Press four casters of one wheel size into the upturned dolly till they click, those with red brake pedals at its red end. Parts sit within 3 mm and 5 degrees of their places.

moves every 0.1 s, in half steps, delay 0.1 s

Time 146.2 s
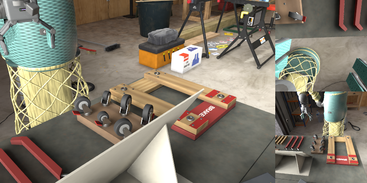C527 R418559437500600499412500452112e319444473

hold
B502500505
B507500518
R504500499 B513500535
B519501549
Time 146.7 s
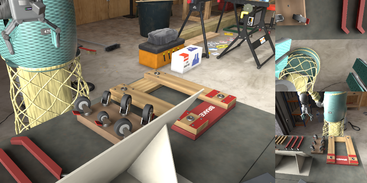C527 R425559437501600499414500449112e323444471

R506502501 B523501560
B525501563
B524501563
B522501558
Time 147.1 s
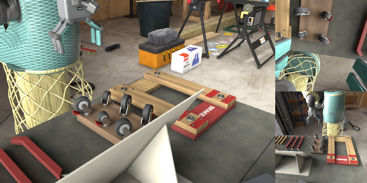C527 R458559441500600499425500434112e350444456

B518501547
B512501531
R496498501 B506500514
R494496499
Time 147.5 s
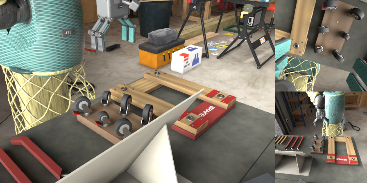C527 R480560448500600499433499425112e374444448

R494498499
hold
hold
hold
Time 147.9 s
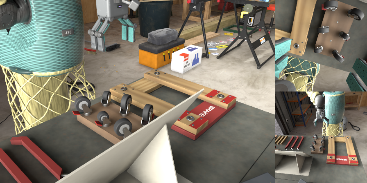C527 R480559447500600499433500425112e374444448

hold
R505512481500512500460
R513524457500528500460
R517534444500550500460
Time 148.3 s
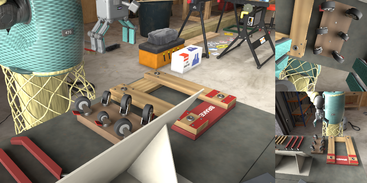C527 R480561445500600499428500430106e375444448

R518538438500570500460e547500513
R516540438500584500475e554500518
R518540438500592500500e563498526
R518542436498596500500e569502527
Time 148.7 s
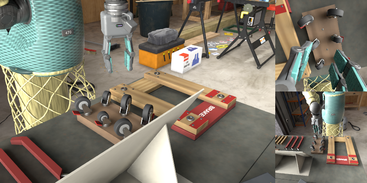C527 R484570431500600500402500479047e385445450

R518542438498596502500e571506527
R515544440498596500500e573512525
R515548440498594500500e576518522
R515550444498588500500e575524515
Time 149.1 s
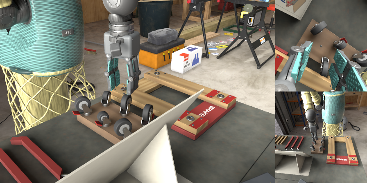C527 R488579417500600500414500550047e400446455

R513552451498580500500
R509544467500558500500
R505534483500534500500
R501518492498516500500
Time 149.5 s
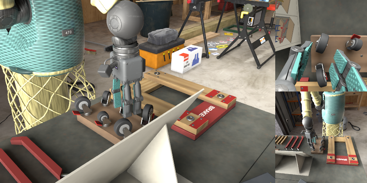C527 R491590407500600501450499587047e415452457

hold
hold
hold
hold
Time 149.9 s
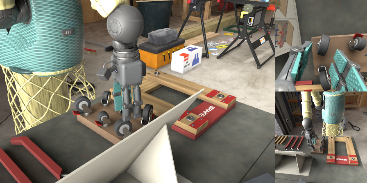C527 R491591407500600500454500589047e417453458

R500520502
R498540502
R498552502
R500554502e515526478
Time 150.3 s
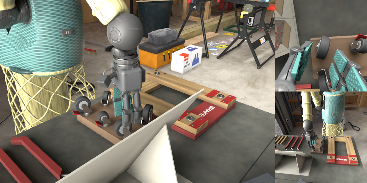C527 R490597407500600500454500589047e419455457

R500548502e513526480
R500538500
R500526500
R500514502
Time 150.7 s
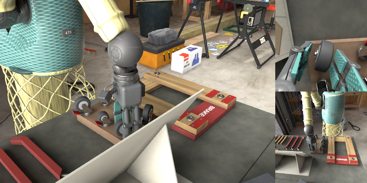C527 R490607407500600500454500589047e423461453

R500506502
R500502500
hold
R500500500500500500460
R500500502500500500460
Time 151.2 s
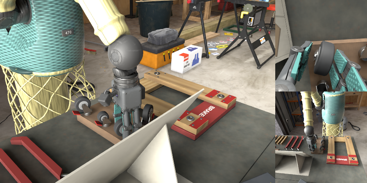C527 R490609407500600500454500589047e424462453

R500500502500500500460
R500500500500500500469
hold
hold
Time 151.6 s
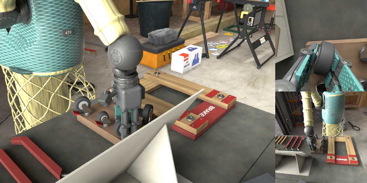C527 R490609407500600500454500589024e424462453

hold
hold
R500478500
R502456502500498500500
R500432512
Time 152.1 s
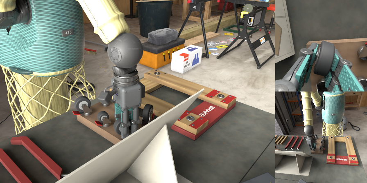C527 R490606407500600500454500589024e423461453

R498420524500496500500e465454529
R496422550500490500500
R493432576500484500500
R494448592500478500500
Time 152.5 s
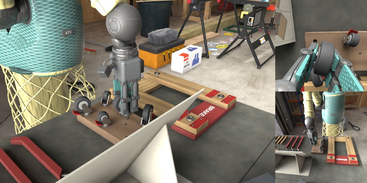C527 R489590415501600500449501586024e416451460

R493462602502474502500
R492476606502472502500e476466541
R492486608502474500500
R490492608502474500500
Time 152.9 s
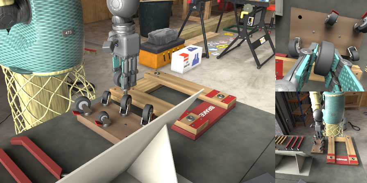C527 R488583437500600499433501574024e411441472

R492498608502474500500
R492506608502472500500
R490512606502474500500e501488533
R491520598502476500500e508492528
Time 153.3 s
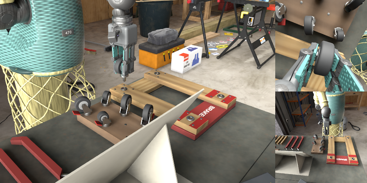C527 R485583461500600500419500559024e409436482

R493526586500478500500e515498522
R497528560500486500500e518504513
R499526534502492500500e517508505
R498516514
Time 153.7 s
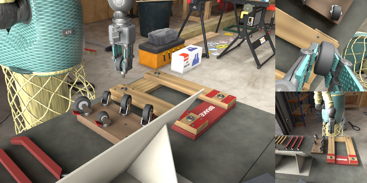C527 R484589477500600499412500548024e412435488

hold
hold
hold
hold
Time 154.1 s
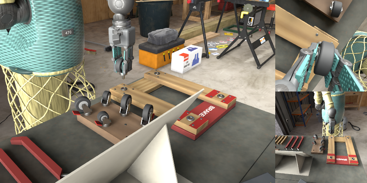C527 R484590478500600500412500547024e413436488

hold
R500510498
R501524496
R501532496500500498500
R500532498
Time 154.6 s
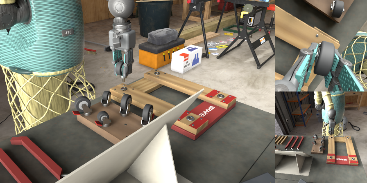C527 R484594478500600500412500547024e415437487

R500528500
R500524500
R500520500
R500518500
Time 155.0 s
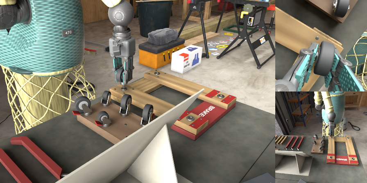C527 R484600477501600500412500547024e420440486

R500520500
R500522500
R500524500
R500526500
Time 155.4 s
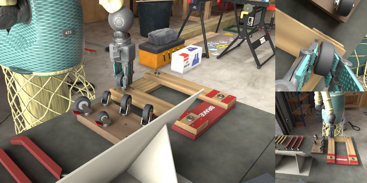C527 R484605477501600501412500547024e424443486

R500528500e521518493
R500534498e522520489
R500536498e524520491
Re521518497
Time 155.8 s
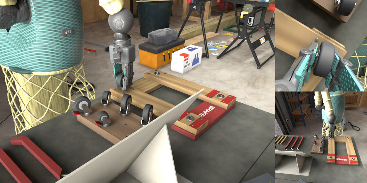C527 R484606478501600500412501547025e425444485

hold
hold
R500520500
R500508500
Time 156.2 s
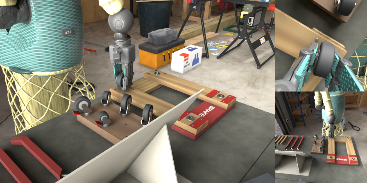C527 R484606478501600500412501547024e425444485

R500502500
R500496500
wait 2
R500496500500500502510
hold
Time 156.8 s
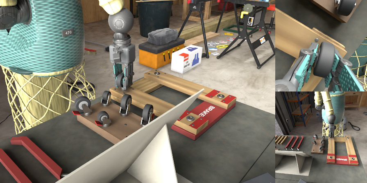C527 R484606478501600500412501547024e425444486

hold
R500500500500500500500
hold
hold
R500476502500500500512
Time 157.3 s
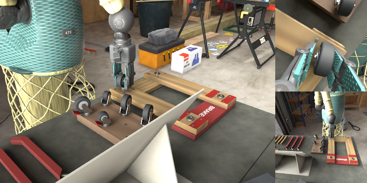C527 R484605477501600500412500547035e425443486

R500452500e463476502
R496446497e456474499
R490452488e456476497
R475462464500506502500e453480489
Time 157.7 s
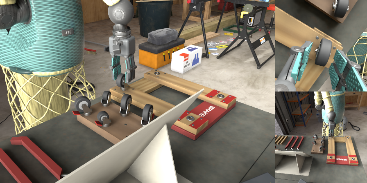C527 R484597477501600500412501547047e418439486

R456470441500514502500e447482478
R442480427500524500500e449484476
R437488420500534500500e455486479
R438494418500540502500e462492482
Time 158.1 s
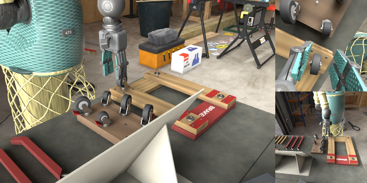C527 R475590465501600500417500556047e407435482

R438498418500544502500e470494485
R441504422498544500500e480496487
R448508431498540500500
R463514450500530502500
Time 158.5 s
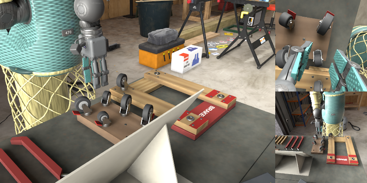C527 R461590447501600501439500579047e399434477

R477516468500520502500
R490510486498512502500
R496502497
hold
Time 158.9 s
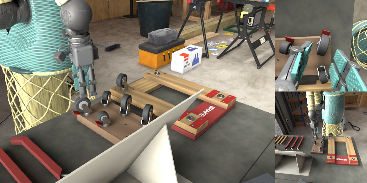C527 R456592439500600501453500588047e399435475

hold
hold
hold
R502500502
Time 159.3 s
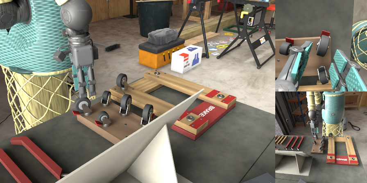C527 R455592439500600500454500589047e400435476

R504500503
hold
hold
hold
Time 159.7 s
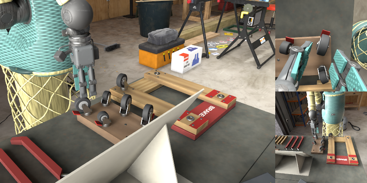C527 R456592440500600500454500589047e400435476

R500518500
R500538500
R500550500
R500552500500502500500
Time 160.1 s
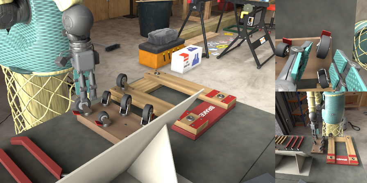C527 R456598439500600500454500589047e403437474

R498546502
R498538500e520522477
R500526500
R500514500
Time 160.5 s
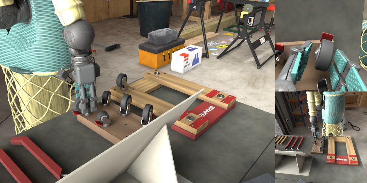C527 R456608439500600500454500589047e410442469

R500506502
hold
hold
R500500500500500500460
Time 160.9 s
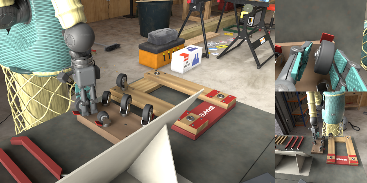C527 R456609440500600500454500589047e411444468

R500500500500500500460
R500500500500500500460
R500500500500500500469
hold
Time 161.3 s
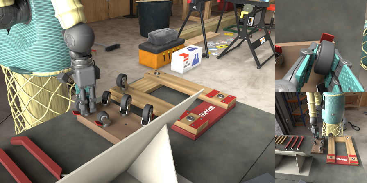C527 R456609439500600500454500589024e411444468

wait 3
R500480500
R502456500
R512434504500496500500
R525422506500492500500
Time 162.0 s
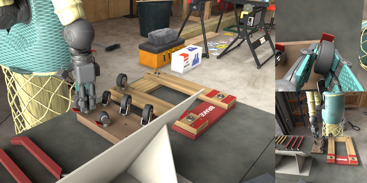C527 R456605439500600500454500589024e408441470

R549424509500486500500e471474528
R575434515500478500500e487488518
R590452518500468500500e507502505
R600464519500458500500e520512491
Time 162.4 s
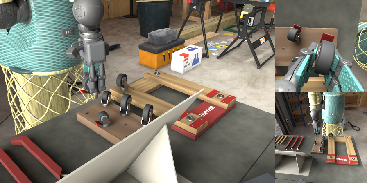C527 R466588442500600500445500583024e402435477

R604474520500450500500
R604482522502446498500
R604488522502444498500
R604492520500444498500
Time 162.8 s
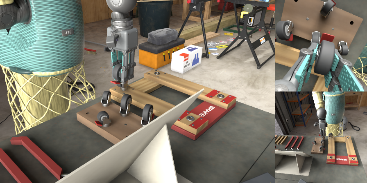C527 R489582446499600500418499558024e409440474

R606496522500444498500e546544466
R606500522500444498500e548548465
R604502520500444498500e553552470
R604504522500444498500e557556474
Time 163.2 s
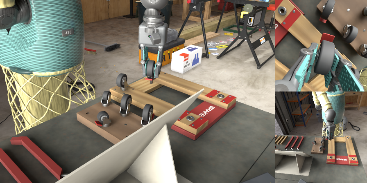C527 R512581451499600500402499518024e419449467

R606506524500444498500e560560477
R606508522500444498500e564564481
R604512520500444498500e565568486
R604514522500444498500e566572492
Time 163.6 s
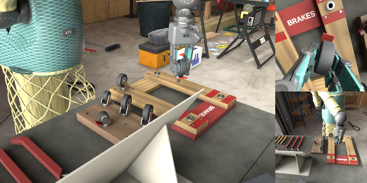C527 R535582456499600500403499475024e433462462

R604514522498448498500e569574500
R602516522498452498500
R596520521500460498500
R586520519500470498500
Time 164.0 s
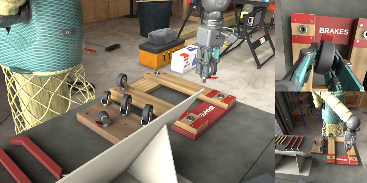C527 R558585461499600500421499439024e448480462

R563520514498480498500
R539516510498488498500
R517508505
R504502501
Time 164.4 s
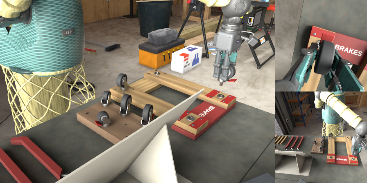C527 R573590464499600500432500426024e459492466

hold
hold
hold
R500510500
R500522500
